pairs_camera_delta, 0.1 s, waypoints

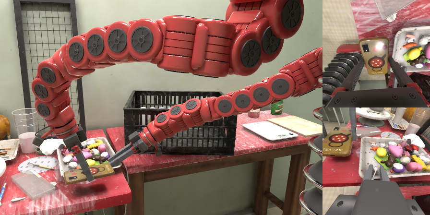R -176 193 982, -83 56 0, -23 -34 91, 20. L -226 193 838, 30 88 37, -41 -23 88, 72. Camera 484, 1 -96 -27

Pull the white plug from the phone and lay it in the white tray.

R: position x=+1 y=+0 z=+0 rotation rx=+0.1 ry=-0.1 rz=-0.5 | L: position x=+0 y=-1 z=-1 rotation rx=+0.2 ry=-0.1 rz=-0.5 grip=-10
